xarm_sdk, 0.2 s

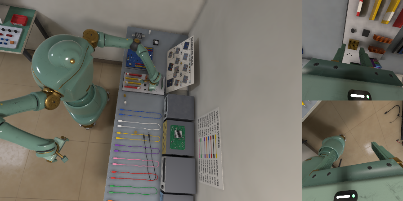R 300 -458 276, 0 0 -100, 0 -100 0, 110. L 599 223 61, 1 1 -100, -34 94 0, 42. Base. Camera 647 -355 1371, 0 34 -94, 91 40 14
right.set_servo_cartesian([299.9, -457.6, 276.1, -180.0, 0.1, 0.0])
right.set_gripper_position(850)
left.set_servo_cartesian([598.8, 223.0, 60.9, 179.7, 0.5, -160.4])
left.set_gripper_position(327)
base.move(0.0, 0.0, 0.0)

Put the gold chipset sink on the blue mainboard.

right.set_servo_cartesian([299.9, -457.7, 276.1, -180.0, 0.1, 0.0])
left.set_servo_cartesian([598.9, 224.0, 52.9, 179.7, 0.5, -160.4])
